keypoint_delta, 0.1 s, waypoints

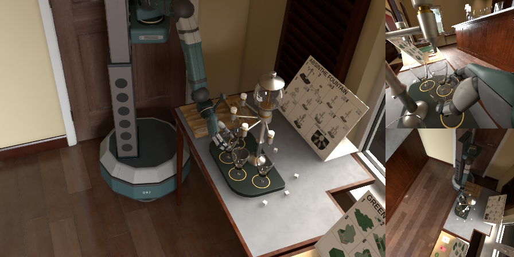R 199 1298 1346, 73 64 -23, -30 0 -95, 54, tips 15 10 124, 24 81 125, 6 78 125. Base. Camera 1415, 2 67 74, 100 -4 0

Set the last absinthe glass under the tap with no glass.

R500501500509499524493500475t500488500i500513500m500516500 B500500500
